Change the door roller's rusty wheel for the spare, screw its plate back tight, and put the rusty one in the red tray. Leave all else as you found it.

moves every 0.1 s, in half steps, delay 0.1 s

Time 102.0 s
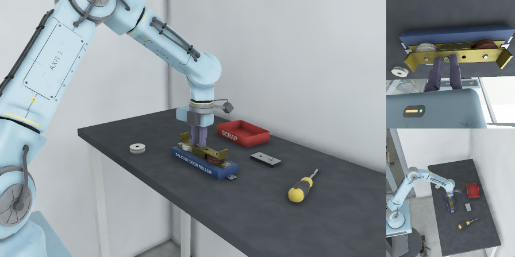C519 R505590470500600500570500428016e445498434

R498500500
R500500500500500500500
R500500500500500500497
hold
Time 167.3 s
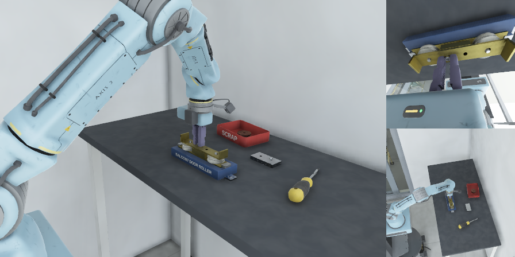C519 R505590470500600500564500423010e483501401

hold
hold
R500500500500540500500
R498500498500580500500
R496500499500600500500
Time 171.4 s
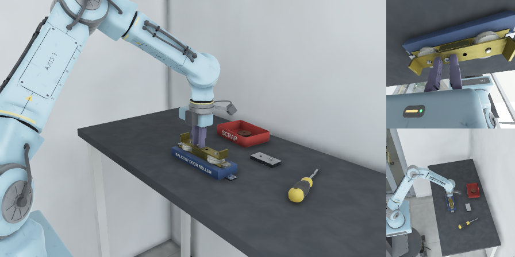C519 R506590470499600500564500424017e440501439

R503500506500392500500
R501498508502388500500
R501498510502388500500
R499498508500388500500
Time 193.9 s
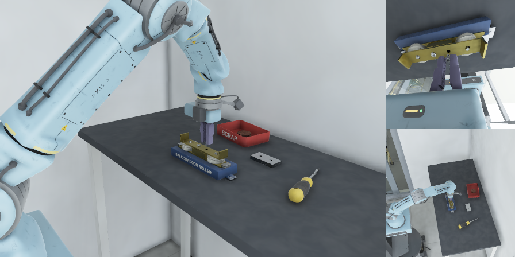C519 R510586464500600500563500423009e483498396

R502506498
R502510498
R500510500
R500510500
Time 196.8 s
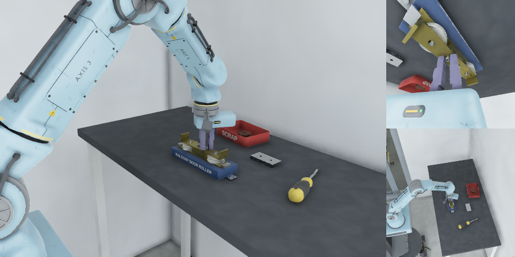C519 R508590465500600501400500500009e468493410

R505502503498610500500
R505502503498610500500
R506502501498608500500
R506502501500610500500
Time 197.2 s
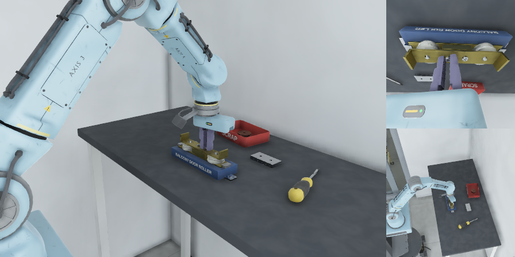C519 R508590466500600500426500567009e464493414

R508502501500610500500
R508502499498610500500
R508502499498610500500
R508502497498610500500
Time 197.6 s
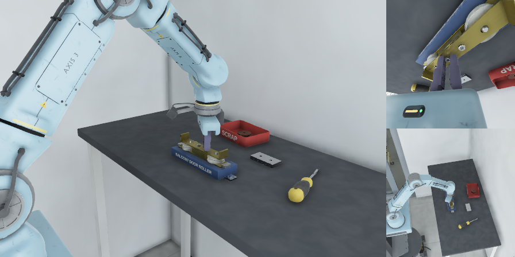C519 R509590466500600500500500600009e459493420

R508504497498610500500
R507504495498612500500
R505504495500610500500
R505504493500612498500
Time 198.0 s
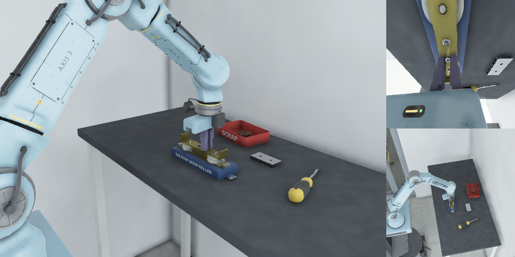C519 R510590466500600500574500567009e454495426

R505504493498610500500
R503504493498612500500
R503504493498610498500e477512525
R501504494498610498500
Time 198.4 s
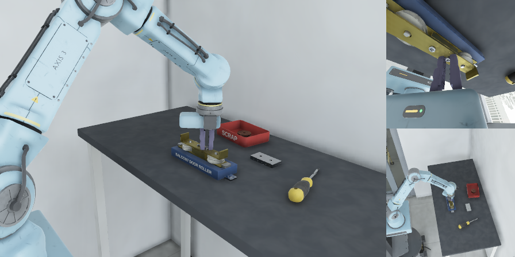C519 R511590465499600500599501489009e448497432

R501504494500608500500
R501504496500584500500
R501504496498552498510
R502504498498526498507
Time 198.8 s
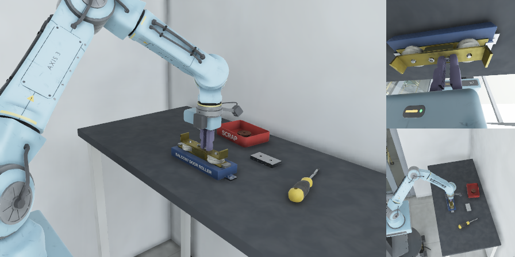C519 R510590464499600500564501424009e444500438

hold
R500502500
R500502500500494500500
R502502500500464500500
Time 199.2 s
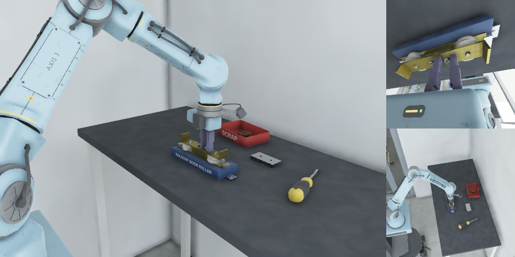C519 R511591464500600500555500416017e443501439

R506502499500426500500
R508502501500404500500
R505500507500394500500
R503500510500390500500
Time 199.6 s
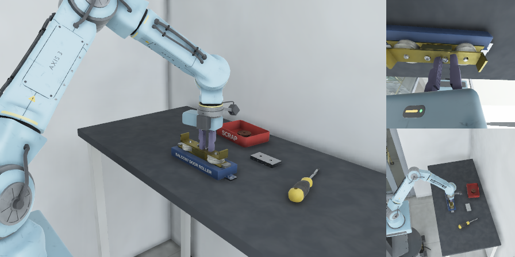C519 R511591463500600499587500451017e447499435

R501500510500388502500
R499500506500388502500
R497500508502388500500
R495500507502390500500
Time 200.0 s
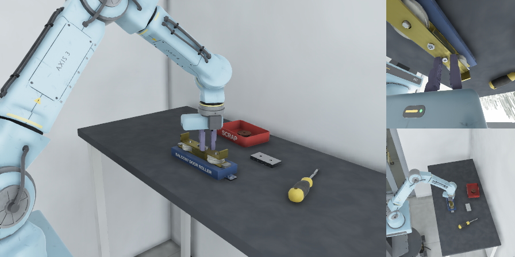C519 R512591465500600499595500532017e453496429

R495500505500390500500
R493498505500390500500
R492498503500390500500
R492500501500392500500
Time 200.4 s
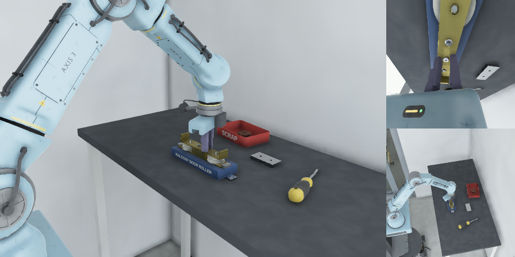C519 R510591467500600500538500592017e458495423

R492500499500390500500
R492500499500390500500
R493500497500388500500
R495500495500388500500
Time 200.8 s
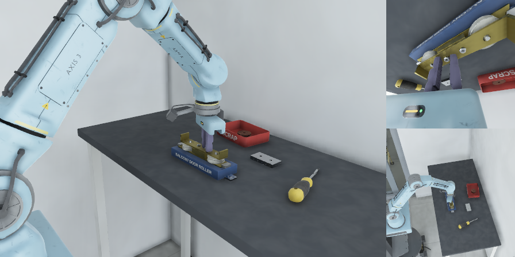C519 R509590467500600500458500591017e462493417

R495498493502390500500
R495498493502390500500
R497500492500392500500
R501500492500392500500
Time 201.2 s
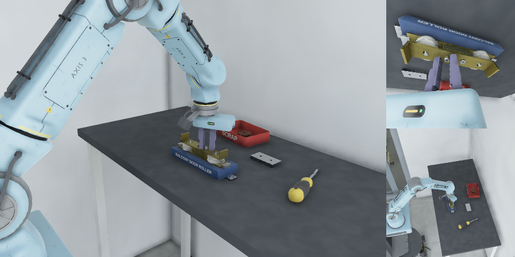C519 R508590465500600501404500528017e467493411

R503500492500390500500
R503500493500390500500
R503500493500388500500
R505500495502390500500
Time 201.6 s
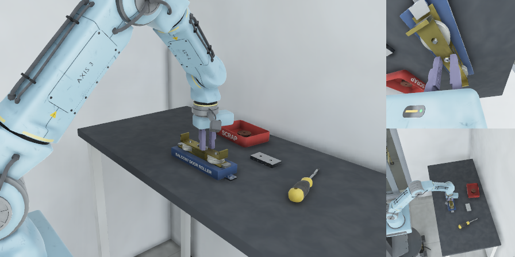C519 R508590464500600500415500448017e473494406

R507500495502388500500
R508500497500392500500
R508500499500394500500
R508500501500394500500
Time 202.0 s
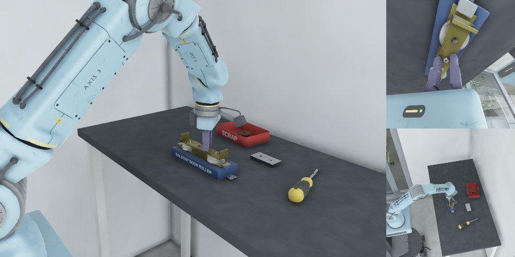C519 R509590463500600500492500400017e480497399

R508500501500398500500
R503500504500414500500
R499500506500440500492
R499500506500470500500
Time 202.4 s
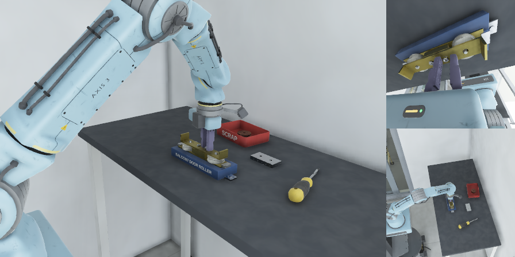C519 R511590463500600500553500415017e483499397

R501500504500490500500
hold
R502500500500502500497
hold
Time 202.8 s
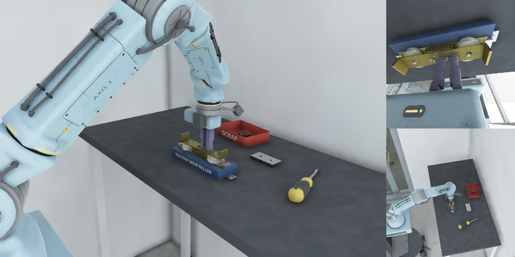C519 R510590464500600500564500423010e484500397

hold
R502500500500500500500
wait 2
R500500498500540500500
R499500496500582500500
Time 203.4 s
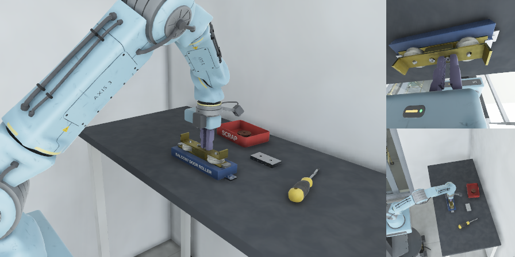C519 R510590464499600500561500421010e484500397

R498500498500600500500
R498500498500606500500
R498500500500608500500
R498500500498612500500
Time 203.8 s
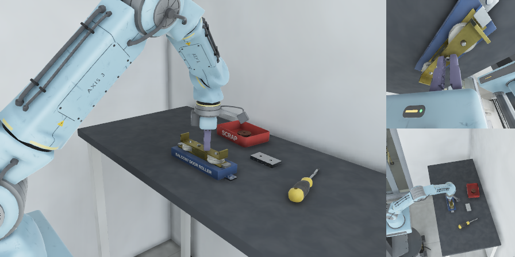C519 R509590464499600500491500400010e480497400

R498500502498610498500e477490520
R498500502500614498500
R498500502500612500500
R501500504500612500500
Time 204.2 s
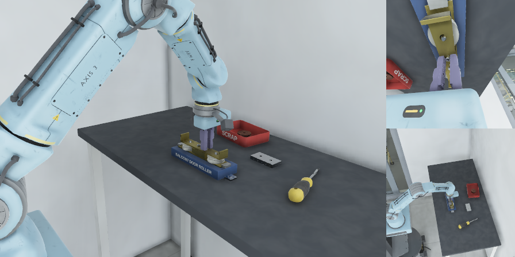C519 R508590464499600501420500440010e475495404

R501500504498610498500
R503500504498610498500
R503500504500614500500
R505500503500610500500
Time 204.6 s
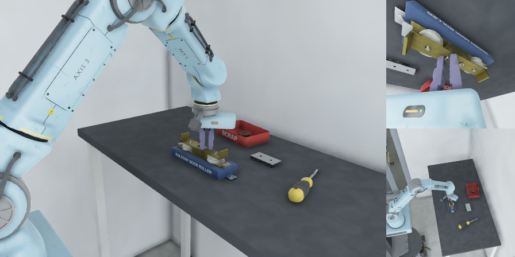C519 R508590465500600500402500520010e469493410

R507502503498612500500
R507502503498612500500
R506502501498610498500
R508502501500610498500
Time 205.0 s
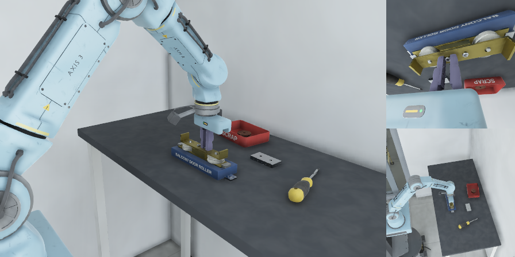C519 R509590466500600500450500587010e464493415

R508502499500610500500
R508502499498610500500
R508502497498610500500
R507502495500610500500
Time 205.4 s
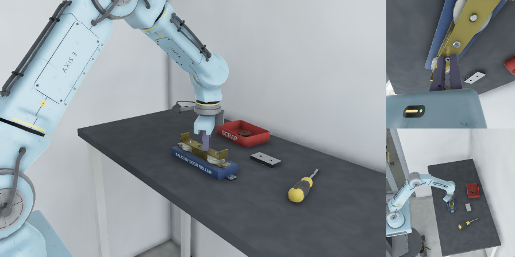C519 R510590466500600500531500595010e458494421

R507502495500612500500
R507502493498612500500
R505502493498612500500
R505502493498610500500
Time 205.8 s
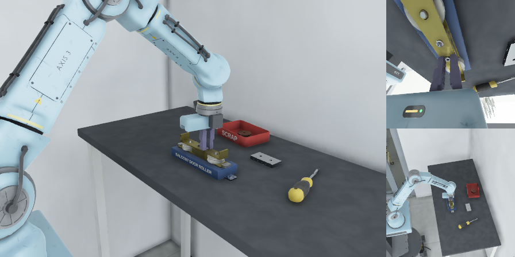C519 R510590465500600500591501540010e453495427

R503502493498612498500
R503502492500610498500
R501502494500610500500
R501502494498606500500
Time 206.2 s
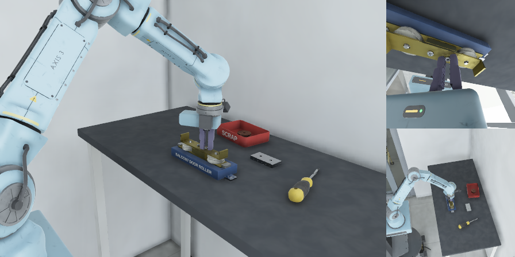C519 R510590464499600500591501460010e447498433

R501502494498586498500
R501502496500554498507
R502502498500526498500
hold
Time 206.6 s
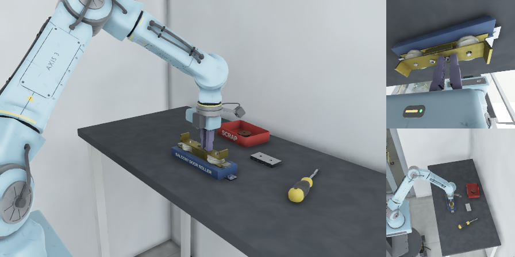C519 R510590464500600500557500418013e443501439

R500502500500502500500
R500500498500496500500
R504500497500464500500
R506500499500426500500
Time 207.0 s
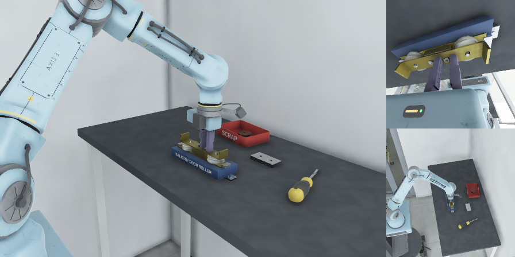C519 R510590464500600500559500420017e442501439

R508500501500404500500
R505500507500394500500
R501500510500392500500
R499498508502388500500
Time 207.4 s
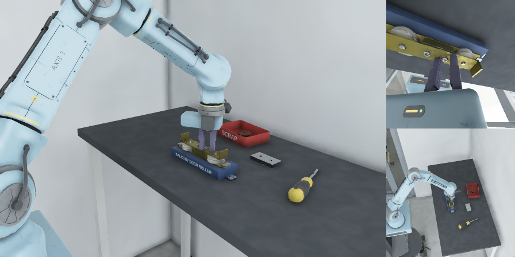C519 R512591464500600499598500480017e448498434

R499500506500390500500
R499500506500390500500
R495500509500388500500
R495498507500388500500
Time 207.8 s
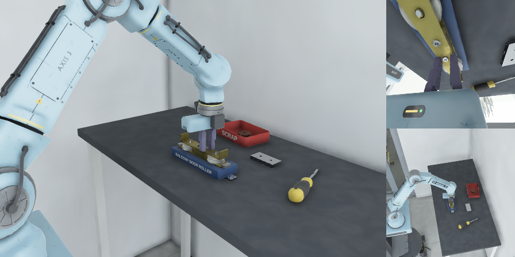C519 R511590466501600500580500560017e454496427

R493500505500390500500
R492500503500390500500
R492500501500390500500
R492500499500392500500
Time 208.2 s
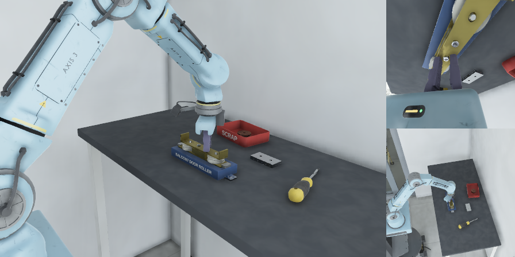C519 R510590467501600500508500600017e458494422

R492500497500392500500
R492498497500390500500
R493500495500388500500
R495500493500390500500
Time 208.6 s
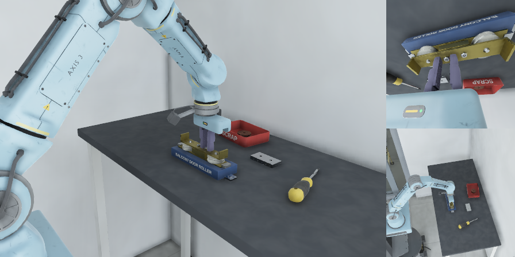C519 R508590466500600500431500573017e463493416

R497500492500390500500
R499498492500390500500
R499500492500392500500e530504467
R501500494502392500500e532506467
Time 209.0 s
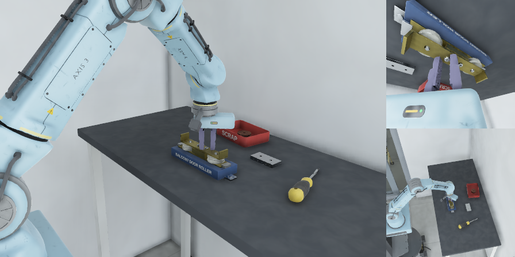C519 R508590465500600500400500497017e468493410

R505500493502390500500
R503500493500390500500
R505500493500390500500
R507500495500390500500
